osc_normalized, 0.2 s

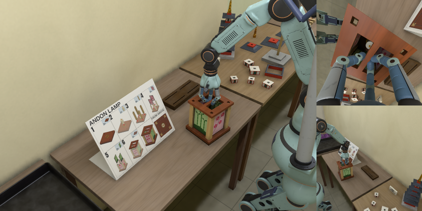R 380 116 186, -8 1 -100, 99 -15 -8, 10, tips 0 -18 148, 7 8 144, -7 8 144. Base. Camera -212 1126 1104, 52 -57 -63, -75 -66 -2

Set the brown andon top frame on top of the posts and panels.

[0.001, -0.001, -0.030, 0.000, 0.000, 0.000, 1.00, 0.000, 0.000, 0.000, 0.000, 0.000, 0.000, 0.000, 0.000, 0.000, 0.000, 0.000, 0.000]
